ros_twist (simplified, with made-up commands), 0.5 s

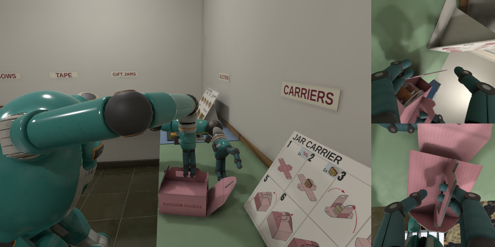R 507 -114 108, 0 -2 -100, 0 -100 2, 22, tips 0 -21 145, 12 20 147, -12 16 146. L 668 -106 83, 7 -87 -48, 35 -43 83, 84, tips 0 52 145, 12 -51 147, -12 -48 147. Base. Camera 432 -804 471, 10 96 -26, 99 -10 -1

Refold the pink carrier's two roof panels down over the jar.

right_twist: {linear: {x: -0.011, y: -0.005, z: -0.004}, angular: {x: -0.01, y: 0.01, z: -0.53}}
right_gripper: {position: 0.026}
right_thumb: {thumb_x: 0.000, thumb_y: 0.003, thumb_z: -0.001}
right_index: {index_x: 0.000, index_y: -0.006, index_z: 0.000}
right_middle: {middle_x: 0.000, middle_y: 0.002, middle_z: 0.001}
left_twist: {linear: {x: 0.029, y: 0.049, z: -0.037}, angular: {x: 0.03, y: -0.13, z: 0.07}}
left_gripper: {position: 0.085}
left_thumb: {thumb_x: 0.000, thumb_y: 0.000, thumb_z: 0.000}
left_index: {index_x: 0.000, index_y: 0.000, index_z: 0.000}
left_middle: {middle_x: 0.000, middle_y: -0.004, middle_z: 0.000}
cmd_vel: {linear: {x: 0.000, y: 0.000}, angular: {z: 0.000}}
